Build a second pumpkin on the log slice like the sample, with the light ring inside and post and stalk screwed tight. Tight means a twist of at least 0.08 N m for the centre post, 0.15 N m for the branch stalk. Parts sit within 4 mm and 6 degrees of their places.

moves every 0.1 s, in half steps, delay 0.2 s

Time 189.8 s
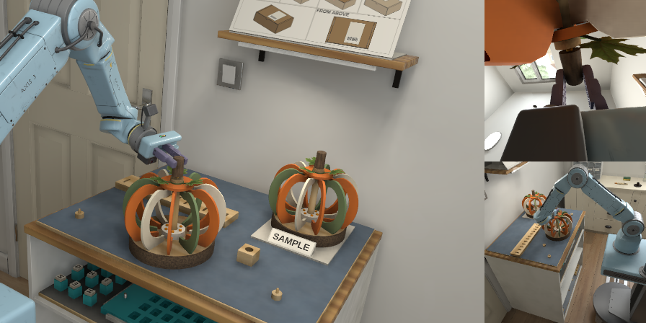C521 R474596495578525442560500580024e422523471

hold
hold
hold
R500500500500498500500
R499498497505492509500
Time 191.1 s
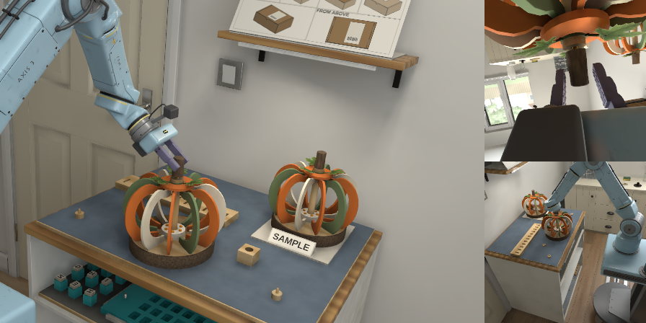C521 R475598493571567480526501597038e432507446

R505508502502460554500
R503508503497458551500e582530441
R503508503493454549500e607556439
R504506502488448545500e613574446
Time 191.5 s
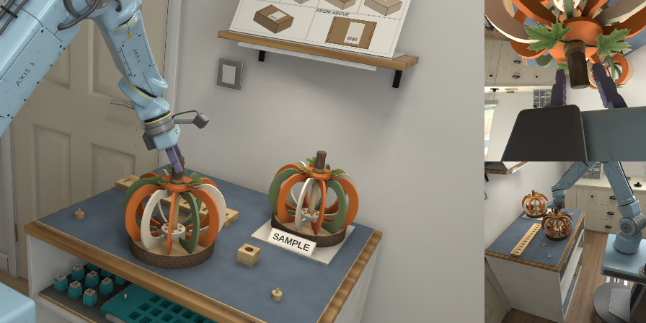C521 R476600494540592501494501600038e442504429

R505506502486436535500e605584462
R506504505488430526500e587584478
R505504504493444516500e552558493
R502502505495462506500
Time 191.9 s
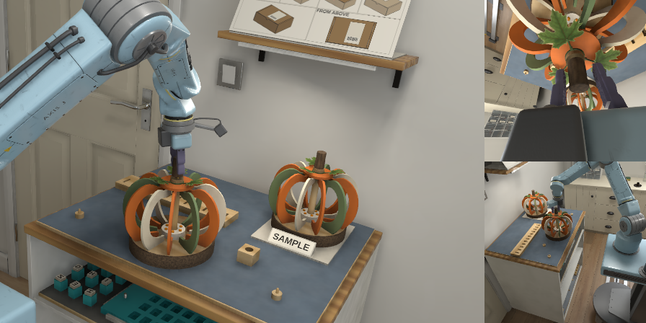C521 R476601495508600502454502589038e464518418

R498500504497480501500
R499500502
hold
hold
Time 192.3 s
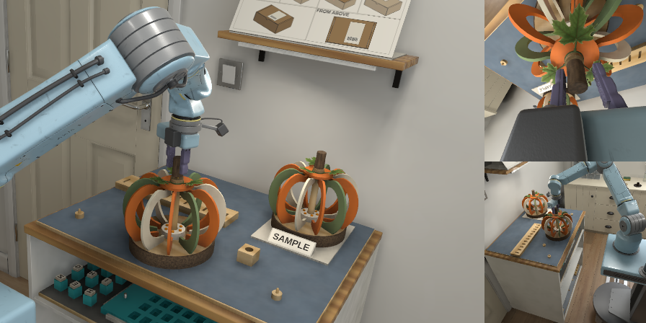C521 R477601496500600499429501570038e470525418

R498500504
R497500503500500500483
hold
hold
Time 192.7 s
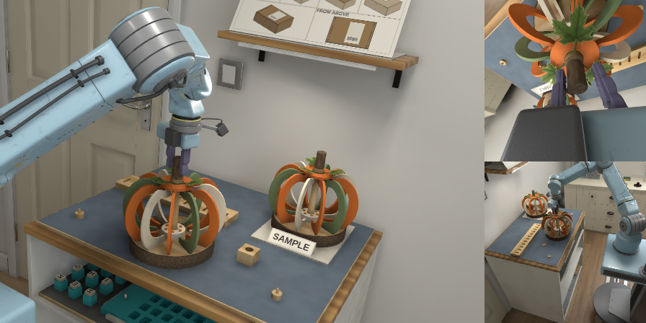C521 R477601496500600499429501570038e470526418

R499500502
hold
R500500500502500501494
R500500500502502501500
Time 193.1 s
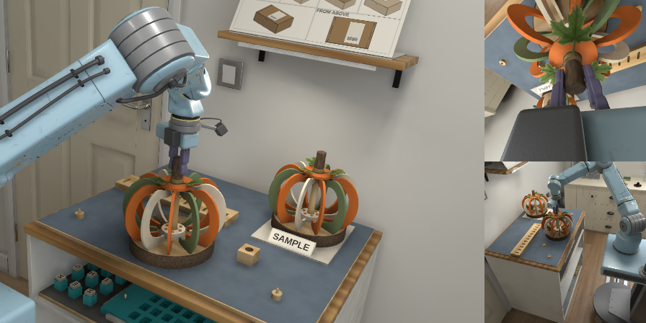C521 R477601496500600499429501570025e470526418

R498502499500514500500
R496502498500532500500
R495504498500558500500e496496498
R493504497500582500500
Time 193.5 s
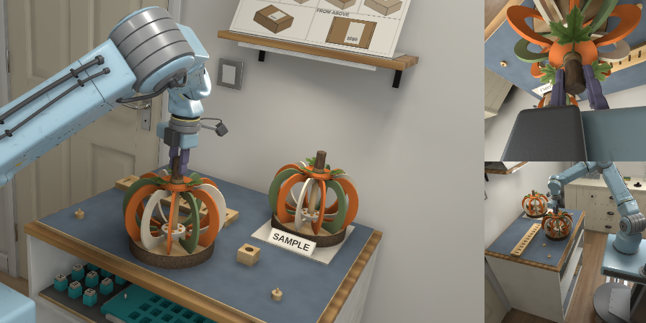C521 R476601496500600499434501576024e470525418

R490506498500594500500e461462518
R489506500500600500500e434440534
R488506501500604500500e441450533
R490504502500604500500e463472523
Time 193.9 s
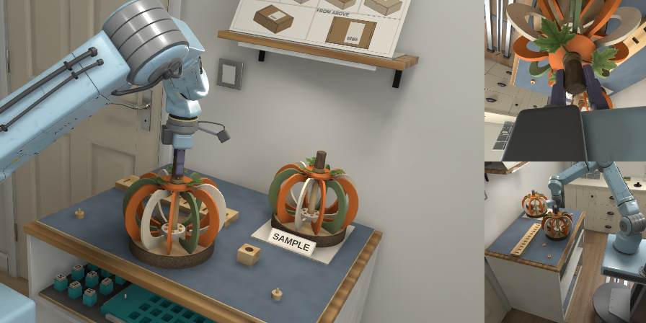C521 R475601495500600499480501598024e466521420

R491504505500604500500e473484521
R490504507498602499500e475488522
R492504507498604499500
R494506508500606500500
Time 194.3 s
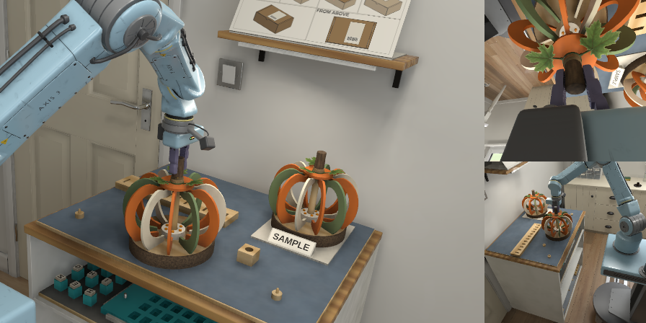C521 R473601496500600500555500584024e456513425

R496506509500608500500
R500504511498608499500
R501504512500610500500e479496526
R504506511500612500500e483498523
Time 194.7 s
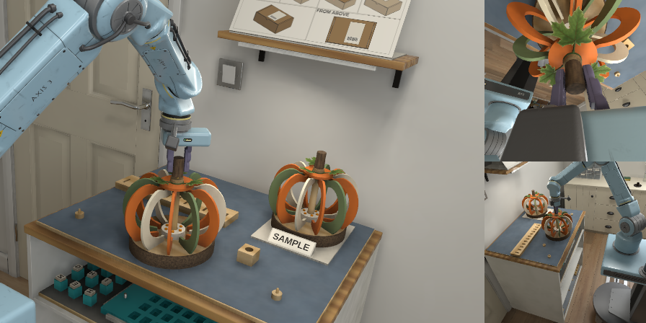C521 R471601498500600500598500520024e450510430

R505506509500610500500e482498525
R507504508500612500500
R508504506499614502500
R509504504499614502500
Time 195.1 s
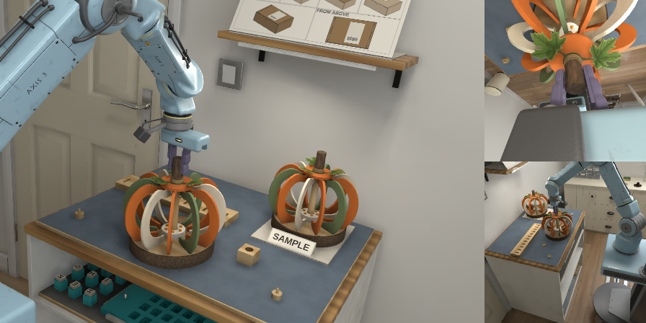C521 R472601500501600500580499441024e445509435

R510504502500614500500
R511504500500614500500
R512504499500616500500e485502518
R511504496500614500500
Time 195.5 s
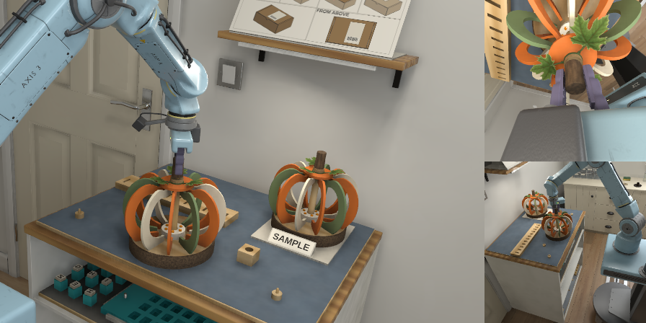C521 R474601501501600500509500400024e440508440

R508504493500612500500
R506504492500612500500
R505504489500614500500
R503504488500614500500
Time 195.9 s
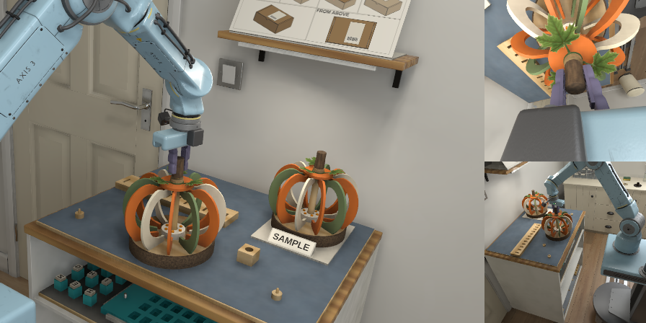C521 R477601500500600499430500428024e436508444

R500504489501612498500e478496514
R499504488501606498500
R498504490500598500500
R496504494500570500500
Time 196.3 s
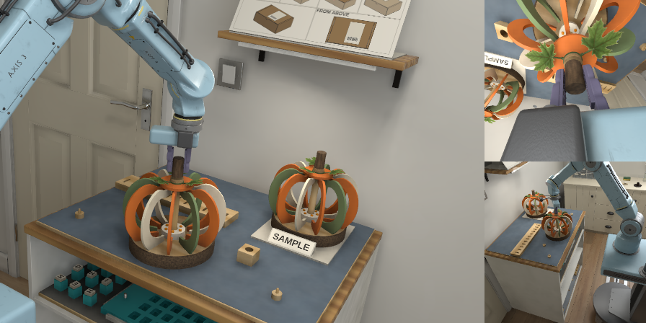C521 R477601498500600500400500505024e431507447

R497504497501542498500
R499504497500522500500
hold
R500504500
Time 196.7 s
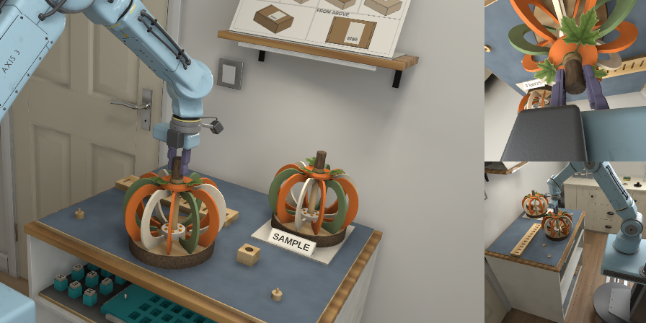C521 R477601497500600500417500556024e427507450

hold
R500504500498498499510
R500504500498498499509
R500504500500500500500
hold
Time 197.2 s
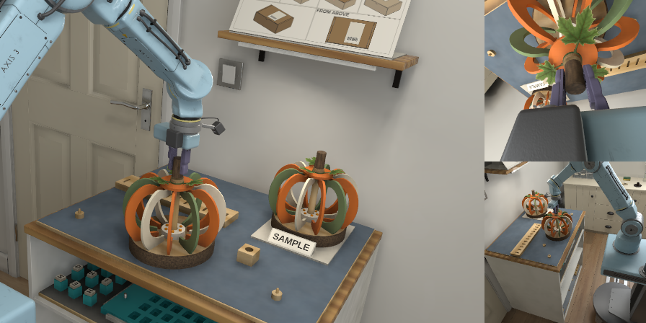C521 R477601497500600500419500558026e427507450

R500500500500496500500
R502498501500484500500
R505496502500464500500
R506498505500434500500
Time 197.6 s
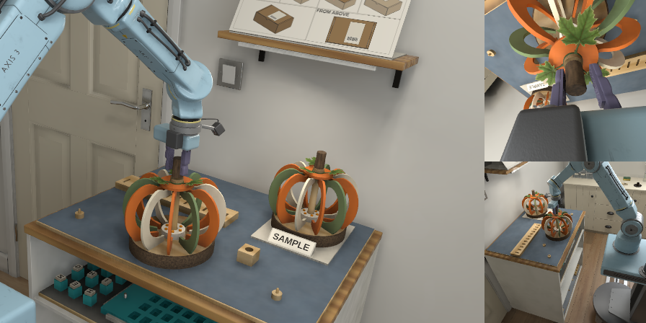C521 R477602497500600500418500557034e427507450

R504500511500410500500
R502500514500394500500e532506484
R500500515500388500500
R496500514500386500500
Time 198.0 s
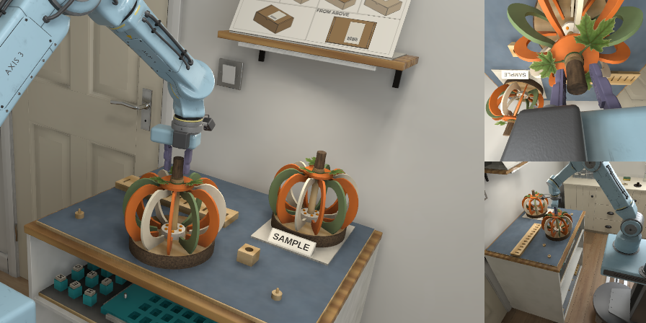C521 R478601498500600500401500515034e430507448

R492500514500382500500
R490500513500386500500
R489500510500384500500
R486500507498386499500e524504480
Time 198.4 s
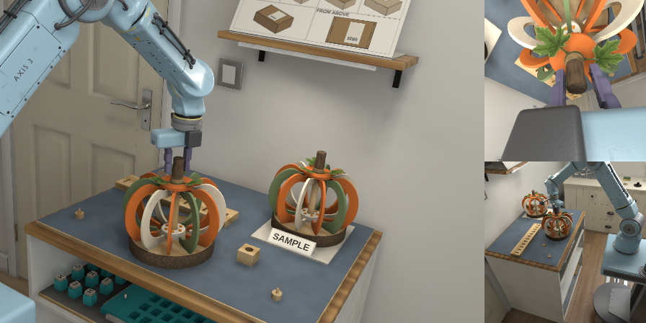C521 R477601501500600500424500435034e436508445

R484500502498384499500
R486500498499386502500
R484500497499384502500
R485502493500384500500
